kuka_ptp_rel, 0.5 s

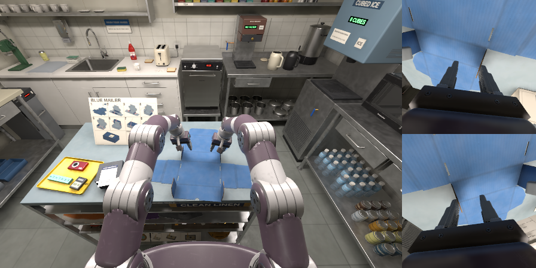R joints -7 55 6 68 14 40 2, 610 -88 972, 18 18 -97, 8 98 20, 49. L joints -6 62 0 63 16 46 -8, 625 87 972, 15 -21 -97, 8 98 -20, 49. Torso joints 769. Base. Head 0 43. Camera 17 0 1650, 73 0 -68, 0 -100 0

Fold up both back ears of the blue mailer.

R: PTP_REL {A1 -0.56, A2 3.57, A3 2.99, A4 -1.67, A5 12.93, A6 -4.45, A7 -10.35}
R: GRIP(50.1)
L: PTP_REL {A1 -0.45, A2 3.62, A3 2.37, A4 -1.22, A5 10.56, A6 -3.29, A7 -7.55}
L: GRIP(49.7)
SET_base({forward 0.1, left 0.2, turn_left 0.03})
